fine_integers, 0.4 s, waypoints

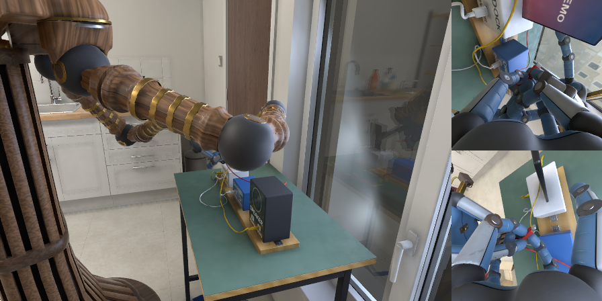R 584 -205 964, -8 64 -76, 2 -76 -65, 5, tips 0 -13 162, 116 0 177, 1 12 161, -116 0 177. L 561 -209 974, 51 -63 -59, 85 45 27, 0, tips 0 -33 117, 10 1 179, 0 6 154, -10 1 179. Base. Camera -67 -1021 1369, 57 75 -33, 80 -60 0
58421,-20504,96438,-24375,-614,924,507,0,-1252,16249,11558,30,17663,134,1215,16110,-11576,2,17699,56068,-20943,97358,12729,18131,-3033,0,0,-3294,11671,973,79,17942,-27,628,15380,-1003,93,17944,0,0,0

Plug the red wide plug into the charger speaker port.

58358,-20496,96440,-24412,-640,809,1590,0,-1953,16237,12358,30,17263,8,1876,16147,-12426,2,17249,56127,-20941,97367,12797,18063,-3077,0,0,-3389,12027,-213,206,17267,-52,1551,14608,104,211,17301,-19,-7,-9
